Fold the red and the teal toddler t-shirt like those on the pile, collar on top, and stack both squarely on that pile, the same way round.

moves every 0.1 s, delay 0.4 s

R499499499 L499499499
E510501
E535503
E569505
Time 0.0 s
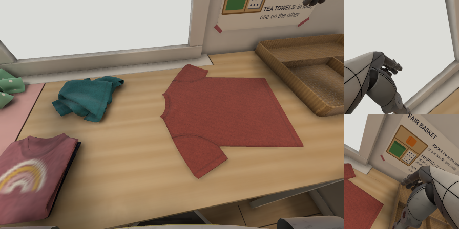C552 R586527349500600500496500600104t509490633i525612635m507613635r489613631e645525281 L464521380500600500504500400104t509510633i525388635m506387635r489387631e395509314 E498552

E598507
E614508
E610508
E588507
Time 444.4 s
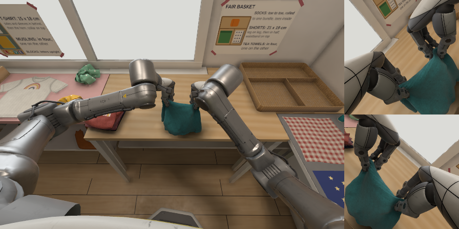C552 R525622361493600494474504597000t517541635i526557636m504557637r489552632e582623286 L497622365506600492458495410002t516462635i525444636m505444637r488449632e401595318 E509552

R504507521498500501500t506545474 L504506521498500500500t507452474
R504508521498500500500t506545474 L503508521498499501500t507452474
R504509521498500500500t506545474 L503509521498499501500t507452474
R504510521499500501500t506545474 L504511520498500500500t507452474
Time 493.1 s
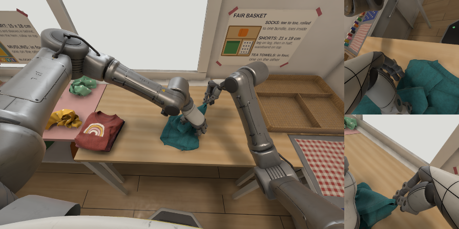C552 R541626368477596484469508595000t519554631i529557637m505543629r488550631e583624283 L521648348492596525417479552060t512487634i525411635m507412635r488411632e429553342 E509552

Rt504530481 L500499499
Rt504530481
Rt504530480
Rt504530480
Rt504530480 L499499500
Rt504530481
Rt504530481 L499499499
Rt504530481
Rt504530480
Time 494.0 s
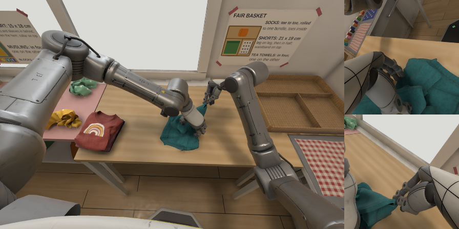C552 R541626368477596484469508595000t519555631i529557637m505543629r488550631e583624283 L521649348492596525417479552060t512487634i525411635m507412635r488411632e429554342 E509552

Rt504530480
Rt504530480
Rt504530481 L499499499t501496500i500503500m500503500r500503500
Rt504530481 L498499500t501495500i500505500m500505500r500505500
Rt504530481 L497500500i500505500r500505500
Rt504530480 L497500500t501496500i500505500m500504500r500505500
Rt504530480 L498500500t501496500i500505500m500504500r500505500
Rt504530480 L498499501i500505500m500504500r500505500
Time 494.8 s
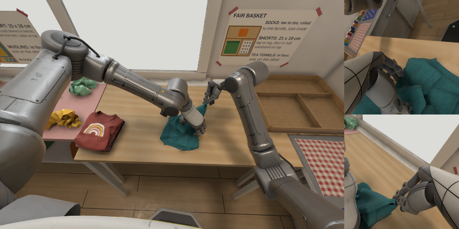C552 R541626368477596484469508595000t519555631i529557637m505543629r488550631e583624283 L520649348492596525417479552059t513487634i525412635m507412635r488411632e428554342 E509552

Rt504530481 L497499501t500497500i500505500m500504500r500505500
Rt504530481 L497499500t500497500i500505500m500504500r500505500
Rt504530481 L498500500t500497500i500505500m500504500r500506500
Rt504530480 L498500500t501497500i500505500m500504500r500506500
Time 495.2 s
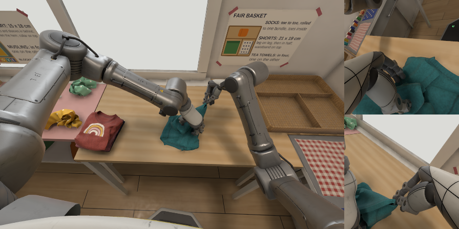C552 R541626368477596484469508595000t519555631i529557637m505543629r488550631e583624283 L519650349492596525417479552047t513481634i525418635m507418635r488418632e428554342 E509552

Rt504530480 L497499500t501497500i500505500m500504500r500506500
Rt504530480 L497499500t501497500i500505500m500504500r500506500
Rt504530481 L498499500t500497501i500505500m500504501r500506500
Rt504530481 L498500500t501497501i500505500m500504501r500506500
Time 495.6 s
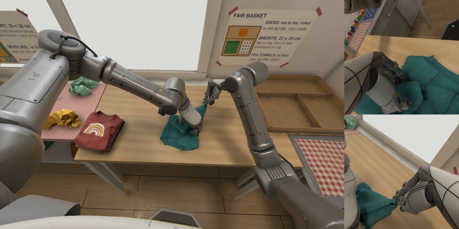C552 R541626368477596484469508595000t519555631i529557637m505543629r488550631e583624283 L518650350492596525417479552037t514477634i525425635m507423635r488424632e427554342 E509552

Rt504530481 L497500501t501496500i500505500m500505500r500506500
Rt504530480 L497500501t501494500i500505500m500506500r500506500
Rt504530480 L497499500t501494500i500506500m500506500r500506500
Rt504530481 L497499500t501495500i500506500m500505500r500506500
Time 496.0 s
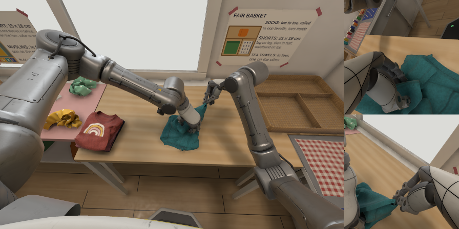C552 R541626368477596484469508595000t520555631i529557637m505543629r488550631e583624283 L517650350492596525417479552028t515474634i525431636m507428635r488432632e426553342 E509552

Rt504530481 L498499500t501495500i500506500m500506500r500506500
Rt504530481 Lt501495500i500506500m500506500r500506499
Rt504530480 L499500499t501495500i500507500m500506500r500506499
Rt504530480 Lt501494500i500507499m500506500
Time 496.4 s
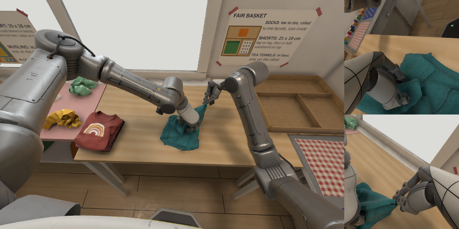C552 R541626368477596484469508595000t520555631i529557637m505543629r488550631e583624283 L516650351492596525417479552016t515468634i525437636m507435636r488440632e425553341 E509552

Rt504530480 Lt501494500m500506499r500502500
Rt504530481 Lt501492500m500506499
Rt504530481 L500499499t502487496i498507497m500505497
Rt504530481 Lt504470488i495516493m499510495
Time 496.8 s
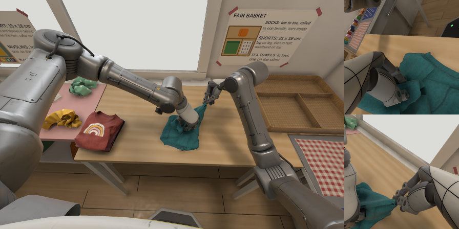C552 R541626368477596484469508595000t520555631i529557637m505543629r488550631e583624283 L516650351492596525417479552004t516463635i525444636m507442636r488447631e425553341 E509552

Rt504530481 Lt506455476i492525487m498516491
Rt504530480 Lt507452474i492527486m498517491
Rt504530480 Lt507453474
Rt504530480 Lt507453474i492526486
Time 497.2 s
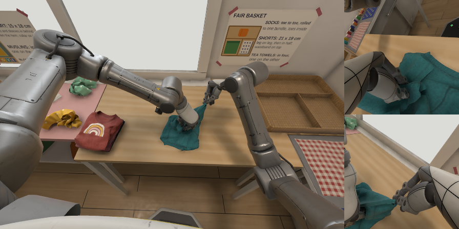C552 R541626368477596484469508595000t520555631i529558637m505543629r488550631e583624283 L516650351492596525417479552001t516462636i526446636m507444637r488449631e425553341 E509552

Rt504530481 Lt507452473
Rt504530481 Lt507453473
Rt504530481 Lt507452473
Rt504530480 Lt507452473
Rt504530480 L499498499500499500500t507452473
Rt504530481 L499496499500498499500t507452473
R500499499499501500500t504530481 L498493500499498499500t507452473
R500499499499501499500t504530481 L497491501498497499500t507452473
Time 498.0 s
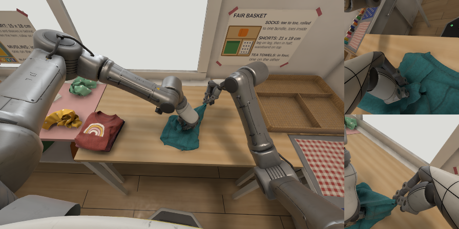C552 R541626368477596484469508595000t520555631i529558637m505543629r488550631e583624283 L516650351492596525417479552000t517461635i526447635m506445637r488449631e425553341 E509552

Rt504530480 L497488503498496498500t507452473
R499499499500500499500t504530480 L496487503497495498500t507452473
R499499499500501499500t504530481 L495487504497494498500t507452473m499517490e494491499
R500499499499501499500t504530481 L495486505497494498500t507452473
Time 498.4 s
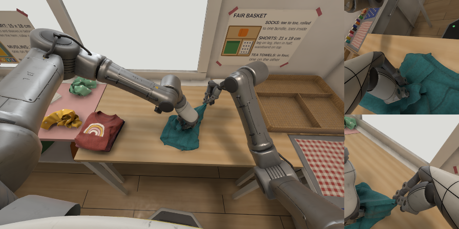C552 R541626368477596483470509595000t520555631i529558637m505543629r488550631e583624284 L515648352492597524415481550000t517461635i526447635m506445637r488449631e424553341 E509552

R500499498499501498500t504530481 L495484507496492498500t507452473
R500499498499501498500t504530481 L494484508494490498500t507452473
R499500499499502498500t504530481 L493483510494488498500t507452473
R499499500500502498500t504530480 L493483511494487498500t507452473
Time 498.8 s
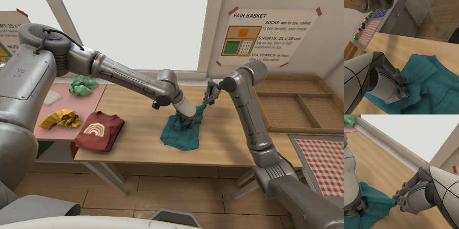C552 R541626368478596483471510595000t520555631i529558637m505543629r488550631e582624284 L513643354493598519411485543000t517461635i526447635m506445637r488449631e420550340 E509552

R499499499500502497500t504530480 L493483513494488498500t507452473
Rt504530480 L493484513494488498500t507452473
R500499499499502498500t504530480 L494486512494487499500t507452473
R500499499499502498500t504530481e506495505 L496488511495486499500t507452473
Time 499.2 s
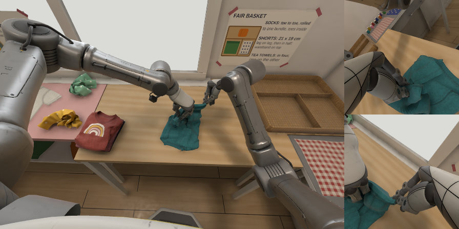C552 R541626368480596482473512596000t520555631i529558637m505542629r488550631e582624285 L511636357494599510405492530000t517461635i526447635m506445637r488449631e415546339 E509552

R500499500499502498500t504530481e510493505 L497489512496485500500t507452473
R501499500499502498500t504530481e510493505 L497490513497485501500t507453473
R502499500499502498500t504530481e506495505 L497490513497485501500t507453473
R502499501500502498500t503530480 L497491513497485501500t507453473r501508496e501493500
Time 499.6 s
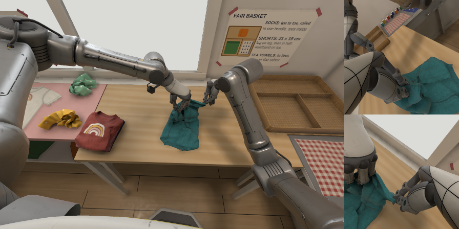C552 R541626368483597482476514596000t520555631i529558637m505542629r488550631e582623286 L508630363496600500401496511000t517461635i526447635m506445637r488448632e411544338 E509552

R502499502500502498500t503529480 L497493513497485501500t507453474e504491501
R502500501499501498500t503529480 L498494513498486501500t507453474e504493501
R502500500499501498500t503529481 L498495510498488501500t507453474
Rt503529481 L498496508499491500500t507453474
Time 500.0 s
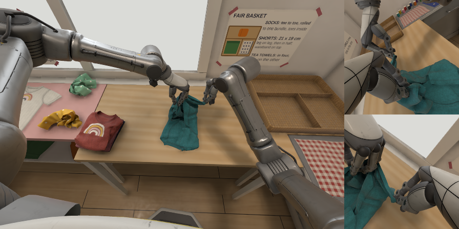C552 R541626369485597481480516597000t520556631i529559637m505542629r488550631e585621287 L507626369496600493401495489000t517461635i526447635m506445637r489445633e410540337 E509552

R503500499500501499500t503529481 L498497505500494500500t507453474
Rt503529481 Lt507453474
Rt503528481 Lt507453474
Rt503528481 Lt507453474
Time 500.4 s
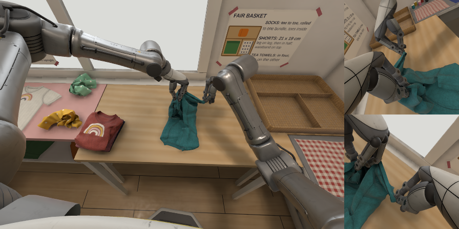C552 R541625370487597481482517597000t520556630i529559637m505542629r488550631e584620289 L507624373496599488404493472000t517461635i526447635m506445637r490446632e411537337 E509552

Rt503528481 Lt507453474
Rt499504498i494487495m501508504r500505500 Lt507453474
Rt499504498 Lt507453474
Rt499504498i494488495 Lt507453474
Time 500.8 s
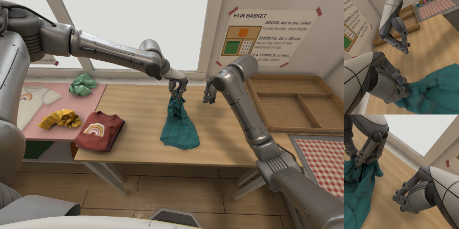C552 R542626370488597481483517597000t520557630i529558637m505542629r488550631e585620289 L506623374497599488405493469000t517461635i526447635m506445637r489454629e411537337 E509552

Rt502519489i493480490m500499499 Lt507453474
Rt503514491i494482492m500499499 Lt507453474
Rt502511493i496484493m500501500 L500499499t507453474
Rt500502498i497488496m500503502 Lt507453474
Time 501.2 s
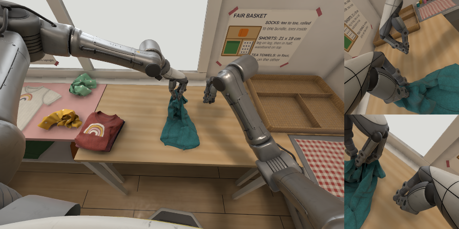C552 R542626370488597481483517597000t519554631i528558637m506548632r488555631e585620289 L506623374497599488405493469000t517461635i526447635m506445637r489454629e411537337 E509552

Rt499493501i498494499m501506503 Lt507453474
Rt498490502i498497500m501506503 Lt507453474
Lt507453474
Ri499498499 L501500501t507453474
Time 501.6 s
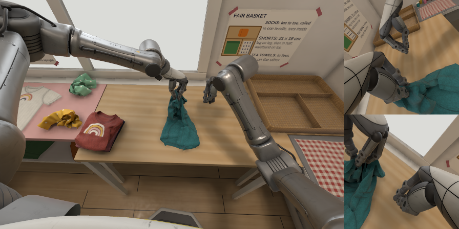C552 R542626370488597481483517597000t520555630i528558636m506547631r488555631e585620289 L506623374497599488405493469000t517461635i526447635m506445637r489454629e411537337 E509552

Rt499495501m500505503 L503500505500498501500t507453474
L505500510500497502500t507453474
Ri500501500 L506501515500496502500t507453474
Rt499497501 L507503518499494502500t507453474
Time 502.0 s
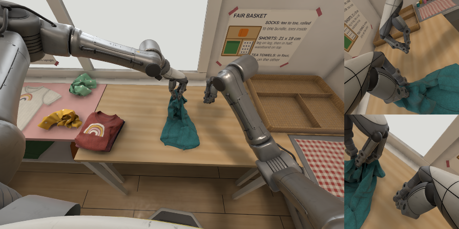C552 R542626370488597481483517597000t519549630i527556636m506549632r488555631e585620289 L506623375497599488405493469000t517461635i526447635m506445637r489454629e411537337 E509552

L508504518499494502500t507453474
L507504519500494502500t507453474m499517491
Rt500499500 L507505519500493502500t507453474
L507507518500494502500t507453473
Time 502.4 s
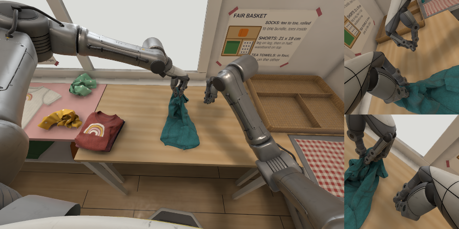C552 R542626370488597481483517597000t518545631i526554636m506553635r488555631e585620289 L508624380495599487407491464000t517461635i526447635m506445637r489454629e415538339 E509552

L507507517499495502500t507452473e523508505
L507509517499495502500t507452473
L507511517499495502500t507452473
L506513516499496502500t507452473
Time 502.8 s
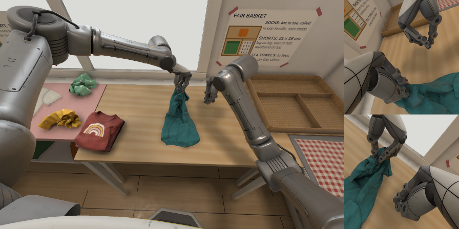C552 R542626370488597481483517597000t518544631i526554636m506554635r488555631e585620289 L511627389494599484411487455000t517461635i526447635m506445637r489454629e422541341 E509552

L506514516499496501500t507452473
L506515516499495501500t507452473
L505515515499495502500t507452473
L505514512499496502500t507452473
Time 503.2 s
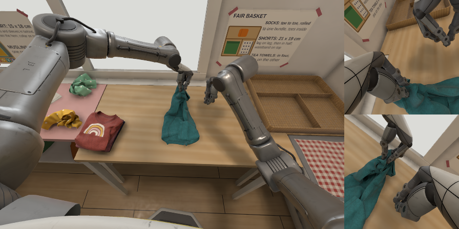C552 R542626370488597481483517597000t518544631i526554635m506554635r488555631e584620289 L514632397492598481415483450000t517461635i526447635m506446637r489454629e431545343 E509552

Rt500501500 L505513510499497501500t507452473
L503512509500498501500t507452473
L503511508500498501500t507452473
Ri501502501 L503511507500498501500t507452473
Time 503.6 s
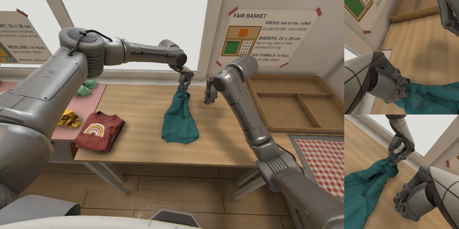C552 R542626370488597481483517597000t518544631i526554635m506554635r488555631e585620289 L516639404491597477419480445000t517461635i526447635m506446637r489454629e441553343 E509552

L503511507500498501500t507452473
L503510506500498501500t507452473
Rt502511497i498494498m500497498 L502509504501498501500t507452473
Rt505526489i495485493m500492496 L501506502501499501500t507452473
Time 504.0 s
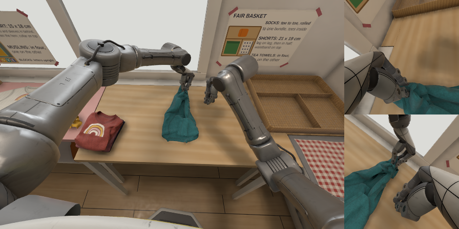C552 R541626370488597481483517597000t518544631i526554636m506554635r488555631e585620289 L518645409491596475421477443000t517461635i526447635m506446637r489454629e450559342 E509552

Rt508536480i494478488m499488493 L500504500500499501500t507452473
Rt505526486i495484491m499492495 Lt507452473
Rt503515492i496488495m499496498 Lt507452473
Rt501507496i503489497m498499500 Lt507452473
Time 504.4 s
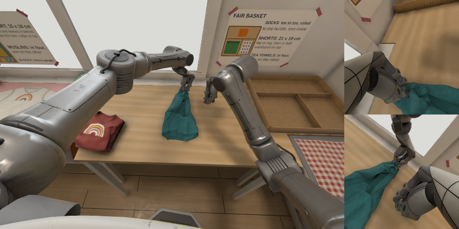C552 R541626370488597481483517597000t518547631i527555636m506553635r488555631e584620288 L519649412490596474423476441000t517461635i526447635m506446637r489454628e460565340 E509552

Rt500498499i508493499m500502502 Lt507452473
Rt499492501i501498499m500503501 Lt507452473
Rm500503501 Lt507452473
Lt506454475i492524487m499515491r499499500
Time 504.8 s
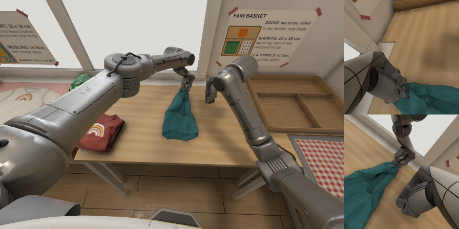C552 R541626370488597481483517597000t519552630i522560637m506550633r488555631e584620289 L519651413490596474424476440000t517461635i526447635m506446637r489454628e465567339 E509552

L498497496t503472487i497507496m500502496r499489503
Rt499492502i500502501m500502501 L498496496t499501497i500484501m500488498r499477504
Rt498490502i500500501 Lt497521499i501474500m499476500r500467503
Rt499494502 L499496496t496526500i500473499m500479499r500477501
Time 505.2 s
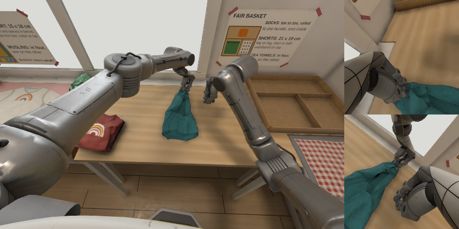C552 R541626370488597481483517597000t518546630i526557636m506553634r488555631e584620289 L519651413490596474424476440000t517461635i526447635m506446637r489454628e465567339 E509552

Rt499497501 L499495496t497521501i499482499m500482500r501489499
Rt500499501i499498499 L499495497t499507500i499494500m500492500r500494499
Rt500501501m501500500 L499496497t500501500m500497500
L499496496t500499500
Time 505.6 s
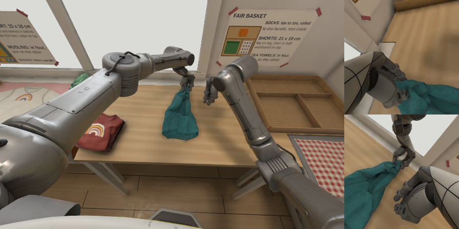C552 R541626370488597481483517597003t517537632i526558637m506555635r488555631e584620289 L519650413490596474424476440025t515469634i526428636m506428636r488426632e464567339 E509552

Rt500502501 L498495497t500499500
Rt500503500 L498495497
Rt501504500i500499500 L499494497501500499500
Rt501505500 L499491497502499498500
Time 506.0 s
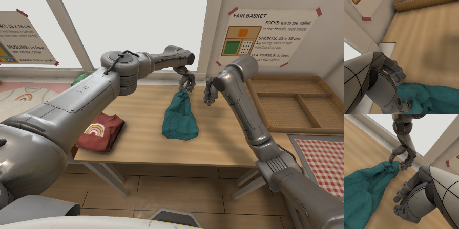C552 R541626370488597481483517597003t516536634i525556636m506555635r488555631e584620289 L519649413490596474424476440049t513482634i525417636m506417635r489417631e463566340 E509552

L498488496502499498500e486489504
Rt501504500 L497485495503499497500
Rt501504500 L497484495503498496500
Rt500504499i499497499m500499500 L496484495503497495500
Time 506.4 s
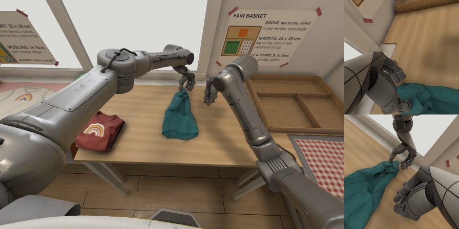C552 R541626370488597481483517597000t517540634i525555636m507555635r488555631e584620288 L519647413491596475424477440048t513481634i525417636m506418635r488417631e460565340 E509552

Rt502520492i497488495m499494497 L495485493503496496500
Rt504533483i495480490m499490494 L494485492503494496500
Rt502524489i496486493m499493496 L490485489503492496500
Rt503512495i497491496m500497499 L484486484503491497500
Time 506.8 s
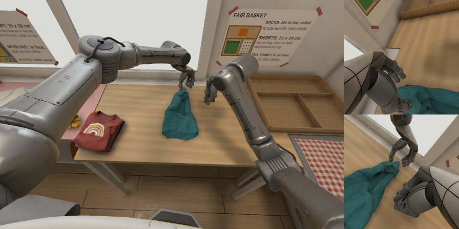C552 R541625370488597481483517597000t517544634i526555636m507555635r488555631e584620289 L519641412496598479424483437048t513481634i525417636m506418635r488417631e450557343 E509552

Rt501503498i499495498m500500501 L478487480504491497500e468474497
Rt500497500i500498499m500501501 L475489477503491496500e461486494
Rm500501500 L475490475502491496500e456500491
L476492477502492497500
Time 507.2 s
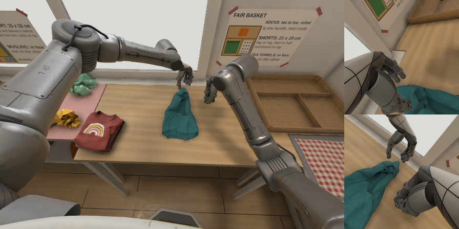C552 R541626370487597481483517597000t518548633i525556636m506552634r488555631e584620289 L515635409503599484430491429048t513481634i525417636m506418635r488417631e438549343 E509552

Ri500498500 L481494482501494498500
L487496488500496498500
L494498493500498499500
hold
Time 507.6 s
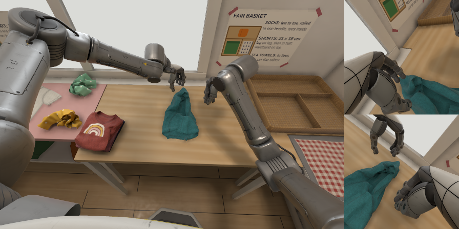C552 R542626370488597481483517597000t518545633i525556635m506553634r488555631e585620289 L506630400509599491440498420048t513481634i525417636m506418635r488417631e420542340 E509552

hold
hold
R497500496i500499499m500501500r500501500 L497499494t500498500i500503499m500502500r500503500
R493501492502501500500t499494501i501509502m500509502r500508501 L493499487t500495499m500501500
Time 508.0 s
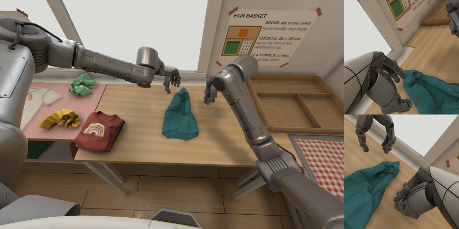C552 R542626370488597481483517597000t518544633i525555636m506553634r488555631e585620289 L501629395512599493445500417048t513481634i525417636m506418635r488417631e410544337 E509552

R489502488503501500500t497484501i501517501m500517502r500516501 L489501480500499500500t501483497i499510498m500504499
R486503485504502499500t497479501i501522500m500519501r500518500 L486502475t500499500i500501500m500502500
R483506483504502499500i499516498m500515499r500512499 L486503471500499500500t500491499i499505500m500504500
R482508483504502499500m500510499r500510499 L485504469t499507502i500496501m500500501e482505491
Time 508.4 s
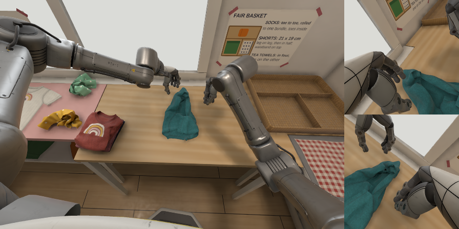C552 R541626369488597481483517597000t518544633i525555636m506554634r488556631e584620288 L500629394512599492444500417046t513481634i525419635m506418635r488418631e408544336 E509552

R482510482505503499500e500509486 L485506468499499500500t499505501
R482510482505503500500e507507488 L486507468499498500500
R482513482504503500500r500501500e501508488 L488508468m500499500
R482513483503503499500 L489508469500498500500
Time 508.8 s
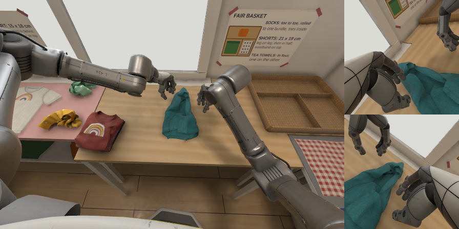C552 R534628364488598487486511598036t514524634i526577636m506575635r488575631e582625284 L494630383512599493446501416033t515472633i524424635m506422635r488419631e400547332 E509552

R481515483502504499500e493508488 L488510469500497500500
R481517483502504499500e501504492 L489512469499497500500
R482518483502504499500e500505492 L490513471499498500500
R484517485502504499500e494507490 L492512474499498501500
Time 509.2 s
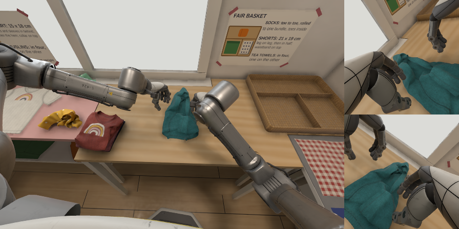C552 R526634357489599495491504600040t514522634i525579635m506578635r488580631e582629277 L488633370512599493448500415041t514478634i525420635m506421635r488419631e391551327 E509552

R488514488 L494509479500498501500
R492509491501501499500 L497507485500499500500
R496504495501501500500 L499504492
hold
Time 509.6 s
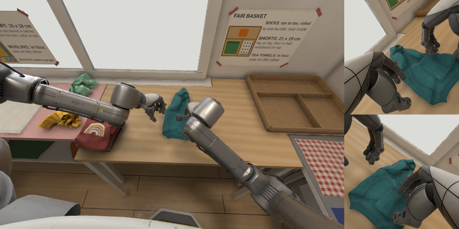C552 R518641350491600499497501600040t514522634i525579635m506578635r488580631e581632272 L484639357513599493452500412042t514478634i525420635m506420635r488419631e384557321 E509552

R501500499 L501499499
hold
hold
hold
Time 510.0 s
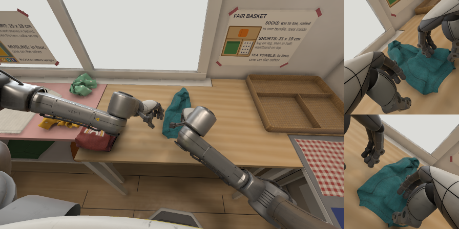C552 R515645347491600500500500600040t514522634i525579635m506578635r488580631e579634269 L482641352513599494453500412042t514478634i525420635m506420635r488419631e382561318 E509552

R501501499502500499500 L499499499
R501504499504501499500 L497499500
R502507499507502499500 L495498500500501500500
R502508500510502498500 L493498500500502499500
R501509500512502498500 L491498501499502499500
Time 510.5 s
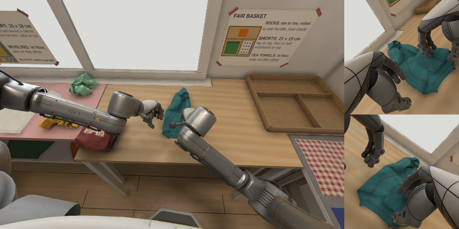C552 R515645347491600501500499600040t514522634i525579635m506578635r488580631e579634269 L482641352513599493453500412042t514478634i525420635m506420635r488419631e382561318 E509552

R501510500512502498500 L489498501499502499500
R501510500510501499500 L489498501499502499500
R501510500507500500500 L489498501499503498500
R501510500506500500500 L489498501499503498500
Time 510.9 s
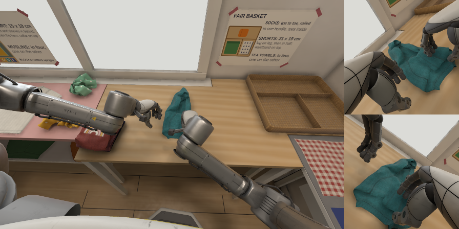C552 R515648348494599513502487599040t514522634i525579635m506578635r488580631e580636265 L479641353513599493451500413042t514478634i525420635m506420635r488419631e379560317 E509552

R501508501505500500500 L489498502499502499500
R501504502504500500500 L491499501499502499500
R501501503503500500500 L492499501500502499500
R501500506 L493499501
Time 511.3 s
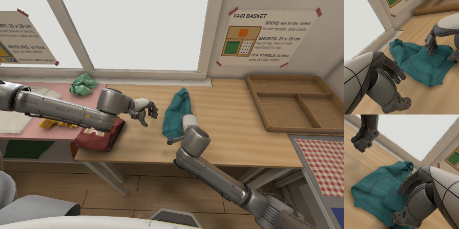C552 R516653349496597526503474597040t514522634i525579635m506578635r488580631e582638259 L474641354515598491448500415042t514478634i525420635m506420635r488419631e376557313 E509552

R502500508 L493498500499501499500
R503499509 L494498500
R502498510e503496510 L496499500
R502499509 L499499499
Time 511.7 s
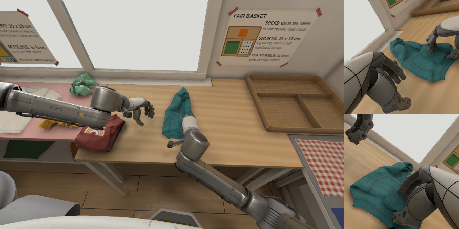C552 R516655351496595531503469595040t514522634i525579635m506578635r488580631e583638257 L470640354516598490445500416042t514478634i525420635m506420635r488419631e373554311 E509552

R502499508499500501500 L500499499500501500500
R502498508499500501500
R502498509499500500500
R502498508499500500500
